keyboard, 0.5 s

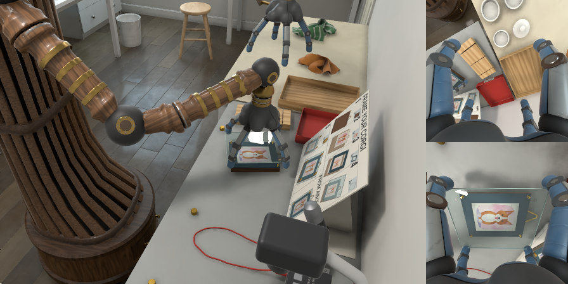R 156 774 923, 0 100 0, 72 1 -70, 195, tips 0 -120 172, 123 0 171, 0 122 171, -122 0 171. L 254 567 1247, 0 100 0, -3 0 100, 195, tips 0 110 179, 110 0 179, 0 -109 179, -110 0 179. Base. Camera 822, 1 63 77, 100 -2 0

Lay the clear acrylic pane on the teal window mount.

R> f9 j1
